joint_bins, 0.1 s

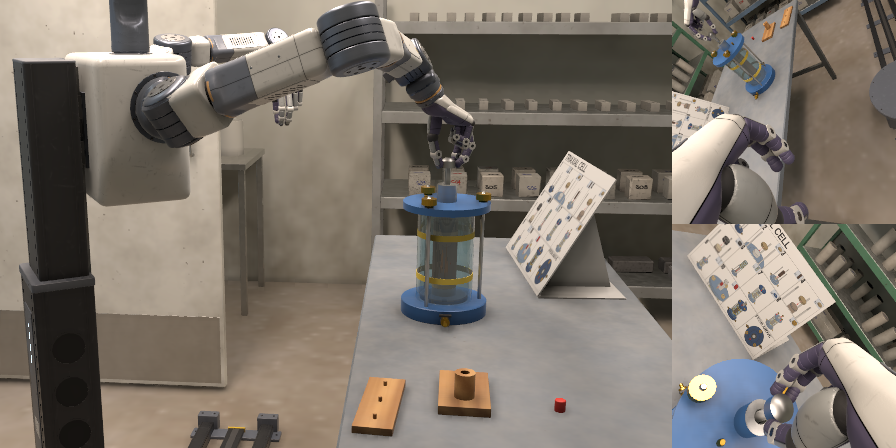R joints 124 49 -122 102 78 -58 59, 612 -251 316, 0 -1 -100, 100 -5 0, 21, tips 14 27 124, 24 63 125, 6 64 125, -10 43 56, -22 42 51. L joints 110 53 -114 45 140 -102 -101, 565 457 332, 0 0 -100, 11 99 0, 39, tips 15 -20 125, 23 -73 125, 7 -74 125, -10 -40 66, -21 -39 59. Torso joints 734. Base. Camera -369 -1624 577, 46 86 -23, 88 -47 0

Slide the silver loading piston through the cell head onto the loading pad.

127 128 128 129 126 129 129 18 128 126 128 128 128 128 129 128 128 128 128 128 128 128 128 128 128 128 128 128 128 128 103 128 128 128 128 128 128 128 128 128 128 128 128 128 128 128 128 128 128 128
